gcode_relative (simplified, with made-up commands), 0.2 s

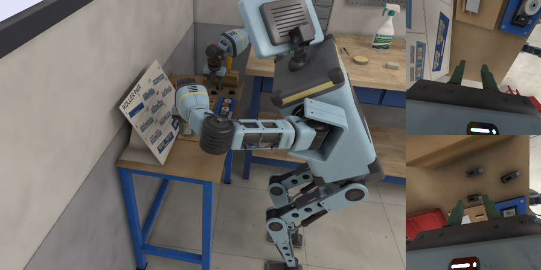R 507 -362 46, 0 -15 -99, -100 6 -1, 44. L 528 143 112, 0 0 -100, -100 0 0, 37. Base. Camera 243 1217 951, 16 -78 -61, -98 -21 1

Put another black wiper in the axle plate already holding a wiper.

T1 G91 G1 X-0.8 Y-0.1 Z0.1
